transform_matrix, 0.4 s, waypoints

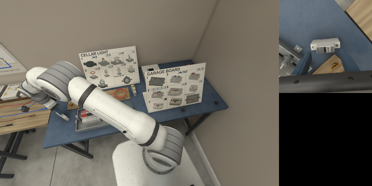R 506 507 101, 0 0 -100, 74 67 0, 62. Base. Head -19 53. Camera -6 126 758, 57 -20 -80, -33 -94 0
matrix: -0.670 0.742 -0.003 0.506 0.742 0.670 0.000 0.507 0.002 -0.002 -1.000 0.101; gripper: 0.062
base: 0.000 0.000 0.000
head: -0.335 0.922

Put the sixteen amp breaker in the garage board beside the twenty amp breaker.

matrix: -0.670 0.743 -0.004 0.507 0.743 0.670 0.000 0.505 0.002 -0.003 -1.000 0.063; gripper: 0.033
